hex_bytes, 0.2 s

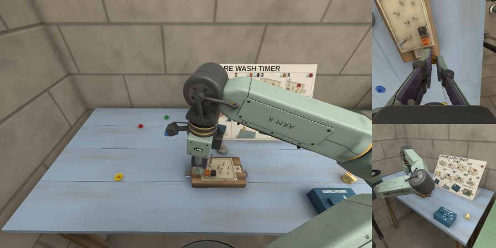R 36 376 255, 0 100 0, -25 0 -97, 8. Base. Camera 477, 0 65 76, 100 0 0

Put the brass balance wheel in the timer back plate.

A0E72883B80180482BF2C800800800
